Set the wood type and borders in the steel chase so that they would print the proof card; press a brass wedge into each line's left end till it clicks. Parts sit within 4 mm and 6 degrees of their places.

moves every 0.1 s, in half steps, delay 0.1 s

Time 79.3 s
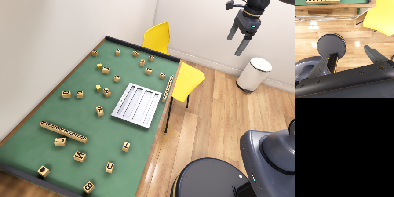C547 R601596418500600500505500600110e638518344

hold
B504499497
B514495488
B528490477
B541486467
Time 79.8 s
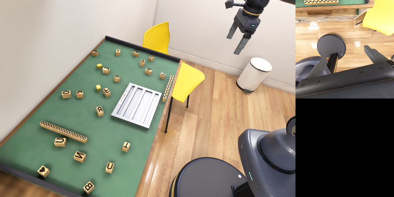C547 R600596421500600501507500600110e636518345

B550483459
B554481455
B556480453
B553481456
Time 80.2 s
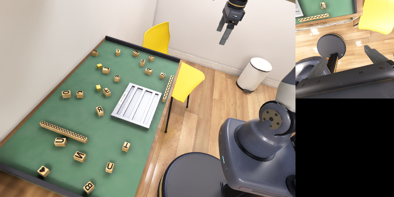C547 R591596437500600500519500598110e618518357

B546483462
B536487469
B523492480
B510497491
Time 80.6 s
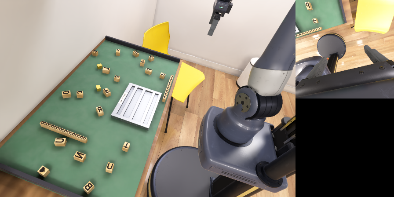C547 R585596452500600500530500595110e603518370

hold
hold
hold
hold
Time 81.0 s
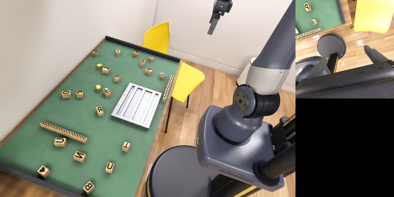C547 R585596452500600500531500595110e601518372

hold
hold
R490504490500500500460
R478508480500500500460
R458514462500500500460
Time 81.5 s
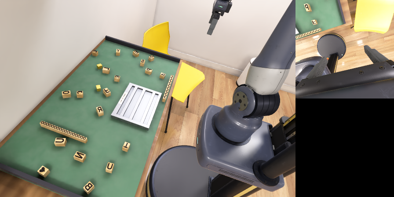C547 R584597452500600500530500595108e601518371

R441520443500500500460
R424528428500500500460
R415532420500500500460
R410532417499500502460
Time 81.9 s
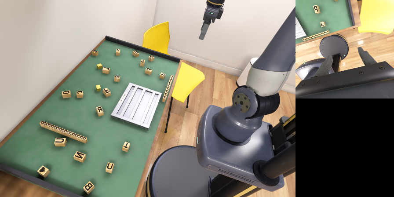C547 R572601441501600500530499595072e600517365

R410532417499500502463
R410534417
R412534418
R412532418
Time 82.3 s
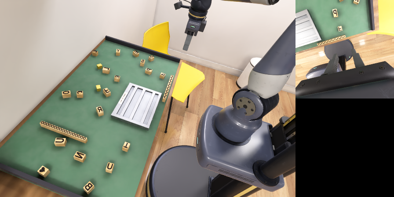C547 R553609423501600500530499595036e599517361

R409534418499502502500
R409534418
R410534417
R410534417
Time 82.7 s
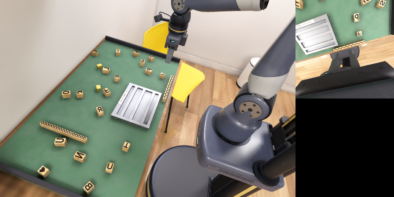C547 R533616405501600500531499595026e593517361

R409534418
R409532418
R409534418
R409534418
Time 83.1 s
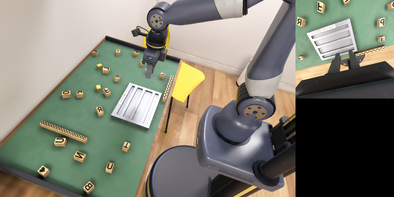C547 R514623387501600500531499595026e580520362

R409534418
R409534418
R409534418
R409534418
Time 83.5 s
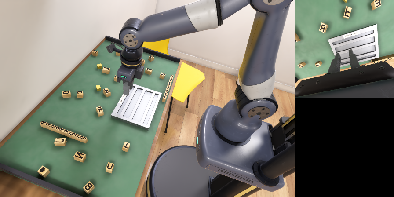C547 R494631369501600500531499595026e564526359

R409534418
R411532419
R411532419499502502500
R412532421
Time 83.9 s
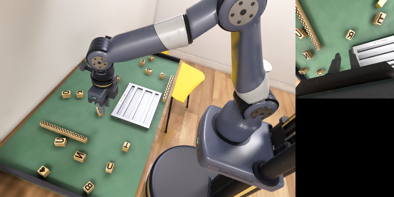C547 R474638351501600500531500595026e547537352

R417532427
R440524447
R463514466
R483504486
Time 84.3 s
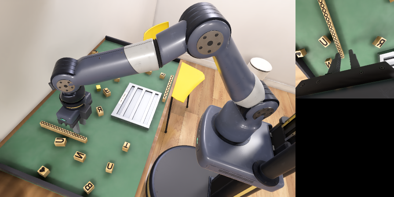C547 R458645336501600500532500595026e534551344

hold
hold
hold
hold
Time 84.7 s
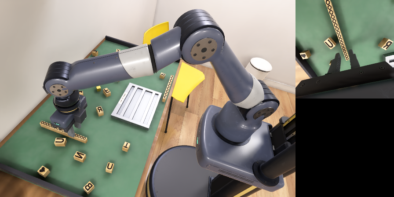C547 R455646334500600500532500595026e532553343

hold
R503496502
R505494504
hold
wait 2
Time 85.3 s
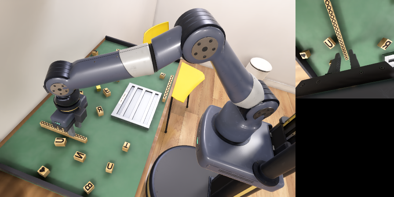C547 R455645334500600500532500595026e532553344

R501516498
R500534497500498500500
R500536497
R503524500
R504518501
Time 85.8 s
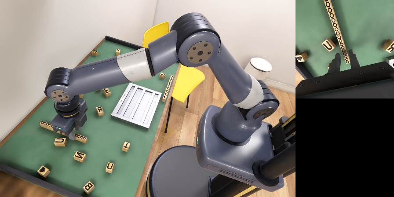C547 R455651333500600500531500595026e531555343

R502514501500500500480
R502506501
R502500501
hold
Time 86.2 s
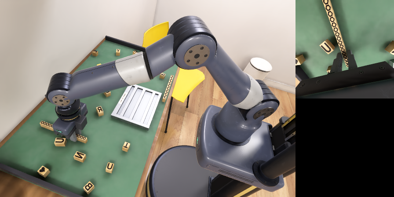C547 R455654333501600500531500595013e530557343

R502494501
R503480502
R505462504500502503500
R512448507500510503500
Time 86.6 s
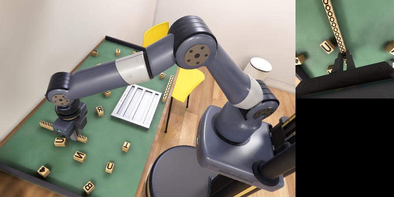C547 R455653333501600500531500595011e530556343

R524440514500522500500
R546446529498544499500
R565460544500566500500
R577476558500582500500
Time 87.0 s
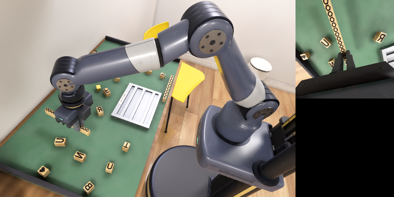C547 R460642337500600500548500588011e537547345

R581490569501592498500
R581500579501596498500
R578506585500598500500
R574514587500594500500
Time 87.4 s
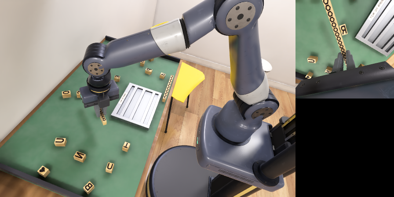C547 R477639351500600500592500539011e549535352

R569522587500588500500
R551524568501566498500
R532520543501540498500
R515512520500518500500
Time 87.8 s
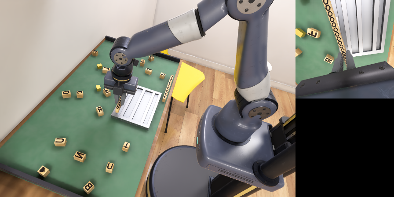C547 R491643368500600500597500477011e555531359

R505502507500506500500
hold
hold
hold
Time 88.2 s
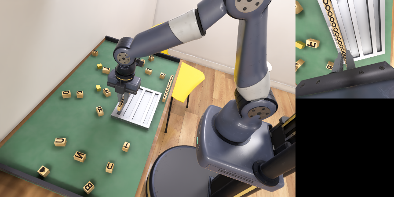C547 R492645371500600500595500469011e555531361

hold
hold
R500500500
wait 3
R501512498
R502526497
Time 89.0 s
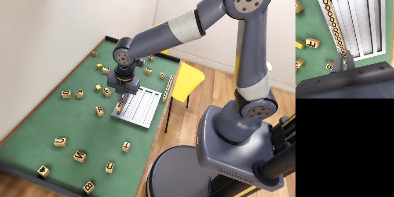C547 R492645371500600500595500469011e555531361

R504528498
R503522500
R503516500
R503514500
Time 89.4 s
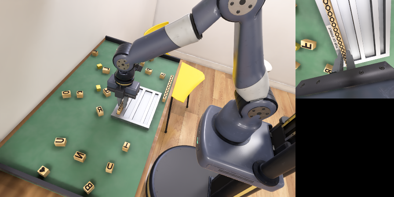C547 R492651370500600500595500469011e552533361

hold
hold
R503502500500500500510
R502502501500500500505
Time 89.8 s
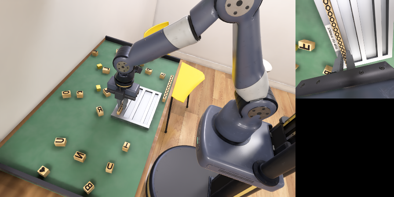C547 R492652370500600500595500469011e551534361

R502500501
hold
R502494501
R502480501
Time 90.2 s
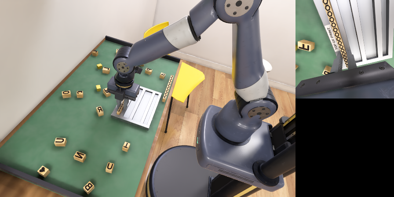C547 R492653370500600500595500469016e551534361

R503464502
R512448507
R523444513
R542462528
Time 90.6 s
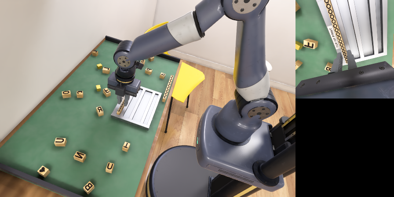C547 R493646371500600500595500469016e556531361

R561486543500500500512
R576498552
R587500558
R593500560
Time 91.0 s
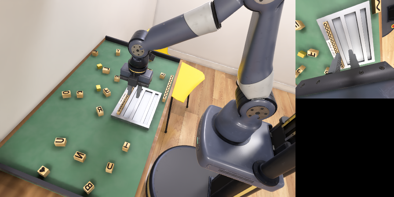C547 R505641379500600500595500469028e566526363

R591500559
R590506561
R589514562
R588522559
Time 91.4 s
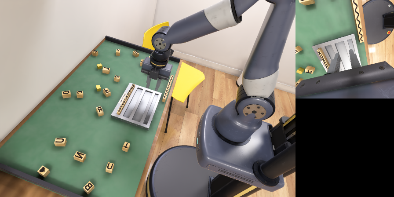C547 R525642392499600500595500469028e577522367

R580526553
R559524541
R537522527
R519514512501498498500
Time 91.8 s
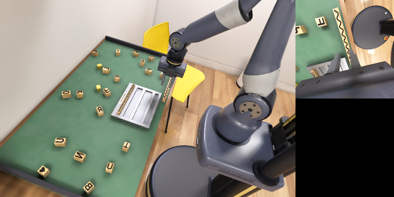C547 R541647403499600500595500469028e581521371

hold
hold
hold
R500514500
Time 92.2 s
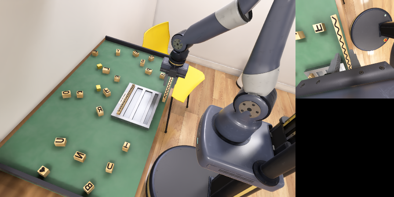C547 R543649405500600500595500470028e581522373

R500526497
R500526497
R501518498500500500479
hold
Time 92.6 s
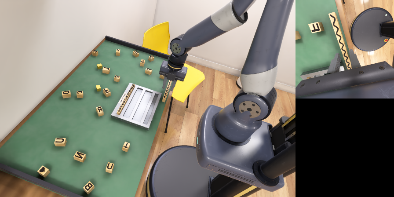C547 R543653404500600500595500470028e578523375

hold
R500500500
hold
hold
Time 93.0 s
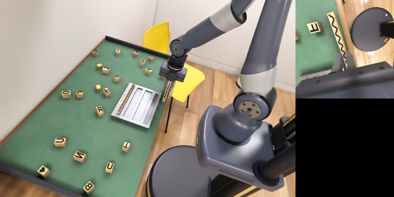C547 R543654404500600500595500470013e577523376

R500498500
R500484500
R501464498
R496448489
R487442477
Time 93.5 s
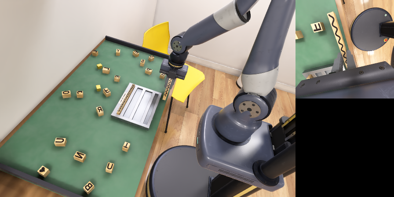C547 R543649404500600500595500470013e580522374

R473454456
R461472436
R450486418499502502500
R445498408499502502500
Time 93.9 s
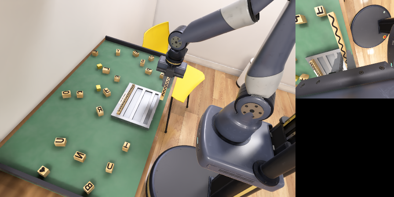C547 R536640393500600501595500470013e585519365

R443512404
R445524411
R460526435
R477522461
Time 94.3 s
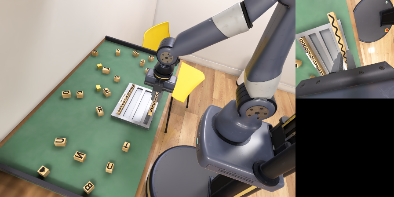C547 R525643375500600501595500469013e579520360

R491512483
hold
R500500500
hold
hold
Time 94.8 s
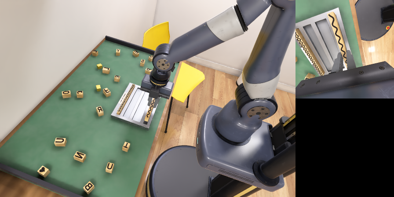C547 R522646370500600500595500469013e575521359

hold
R502510501
R502520501
R500522500
R500520500
